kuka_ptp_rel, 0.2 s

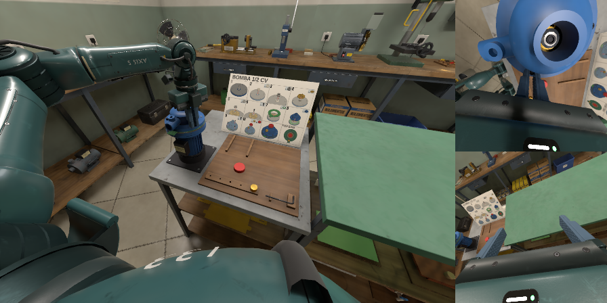R joints 104 120 -36 111 -63 93 10, 214 -502 483, 86 4 -50, -3 -99 -14, 110. L joints 112 52 -107 90 -76 90 100, 497 300 209, 0 -1 -100, 90 -43 0, 9. Torso joints 322. Base. Head 20 42. Camera 108 29 496, 69 26 -68, 35 -94 0

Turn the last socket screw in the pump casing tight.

R: PTP_REL {A1 -0.04, A2 -0.03, A3 0.06, A4 0.00, A5 -0.01, A6 0.02, A7 0.04}
L: PTP_REL {A1 -1.54, A2 0.78, A3 2.28, A4 0.09, A5 -0.59, A6 1.20, A7 -26.05}
L: GRIP(0.0)
